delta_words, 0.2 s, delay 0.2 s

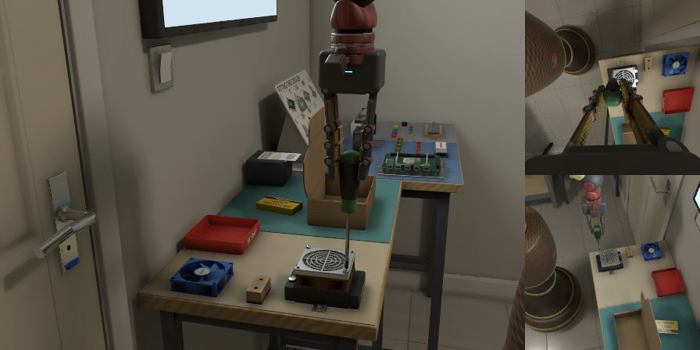R 131 249 821, -1 100 1, -92 -1 39, 31. Camera 506, -1 30 95, 100 3 0

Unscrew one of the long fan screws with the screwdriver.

R near 1 cw 52 close 11
